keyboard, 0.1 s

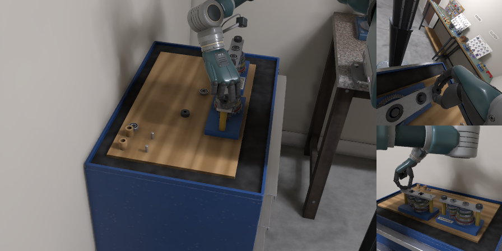R 121 704 992, 0 100 0, 46 0 -89, 19, tips 15 30 124, 24 63 125, 7 64 125, -10 43 56, -22 42 51. Base. Camera 831, 2 62 78, 100 -3 0

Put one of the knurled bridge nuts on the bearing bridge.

> e10 x15
